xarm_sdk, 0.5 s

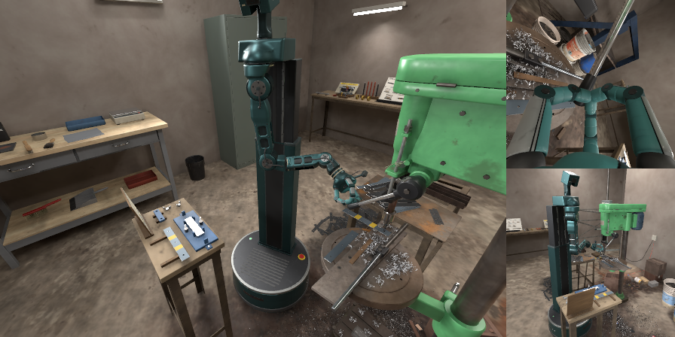R 163 433 939, 88 43 -20, 47 -74 48, 0, tips 0 -7 135, 6 3 136, -6 3 136. Base. Camera 981 446 1503, -77 -43 -47, -47 88 -4
arm.set_servo_cartesian([163.4, 432.6, 939.3, 113.0, -58.5, 96.2])
arm.set_gripper_position(0)
arm.move_thumb(0.0, -6.8, 135.1)
arm.move_index(5.6, 3.2, 136.4)
arm.move_middle(-5.6, 3.2, 136.1)
base.move(0.0, 0.0, 0.0)

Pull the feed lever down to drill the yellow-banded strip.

arm.set_servo_cartesian([173.1, 435.7, 931.4, 112.9, -58.1, 95.8])
arm.set_gripper_position(115)
arm.move_thumb(0.0, 10.7, 120.1)
arm.move_index(-20.6, -11.8, 107.4)
arm.move_middle(19.3, -11.1, 108.1)
